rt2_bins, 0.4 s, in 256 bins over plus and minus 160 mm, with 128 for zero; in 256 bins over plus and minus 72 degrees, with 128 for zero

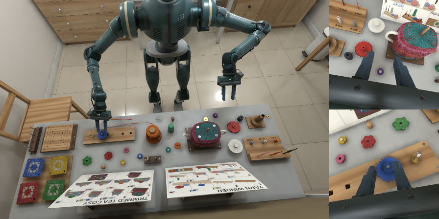R 553 -447 84, 71 -13 -70, -17 -98 1, 34. L 485 294 230, 71 1 -71, 1 -100 -1, 40. Base. Camera 927 -77 1052, -44 2 -90, 8 100 -2

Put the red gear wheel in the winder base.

0 103 182 161 128 128 137 177 128 128 128 128 128 128 163 128 128 128
